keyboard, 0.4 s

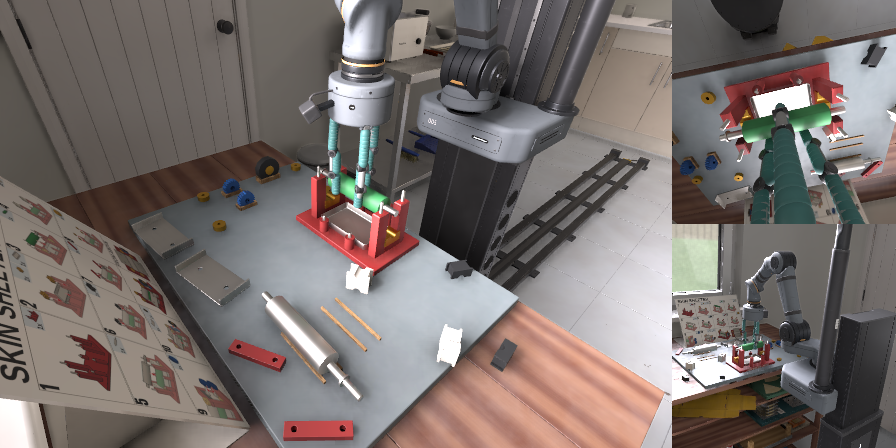R 42 349 574, -1 100 0, 95 1 -30, 50. Base. Camera 467, 2 60 80, 100 -3 0

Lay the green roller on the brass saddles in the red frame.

> f39 s1 x10
